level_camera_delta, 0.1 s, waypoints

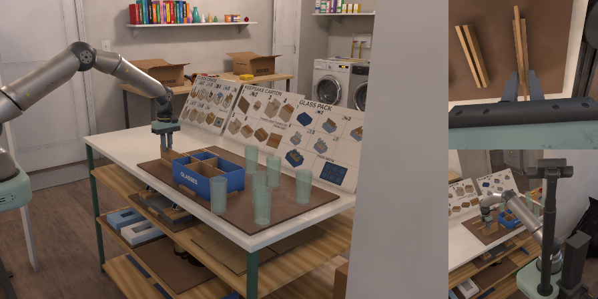R -243 531 1608, 0 100 0, -80 0 -61, 16. Base. Camera 614, 0 32 95, 100 1 0

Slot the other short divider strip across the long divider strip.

R500503500500499500500 B500500500
